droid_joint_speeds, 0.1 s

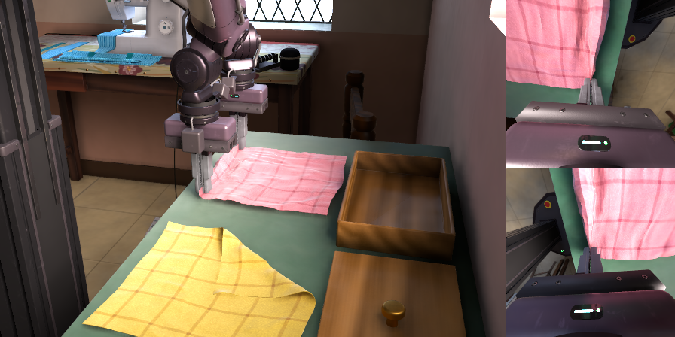R joints 53 -6 -123 79 -54 -31 87, 214 66 19, 0 0 -100, 100 -2 0, 2. L joints -35 28 -4 104 -40 -58 -36, 219 274 19, -1 0 -100, -100 2 1, 2. Torso joints 931. Base. Camera 514 -738 428, -23 88 -41, 97 25 -1

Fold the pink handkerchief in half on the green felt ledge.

[0.26, 0.06, 0.20, 0.49, -0.42, -0.03, 0.37, 1.00, -0.18, -0.21, 0.47, 0.50, -0.75, -0.27, 0.37, 1.00, 0.005, 0.000, 0.000, 0.00]
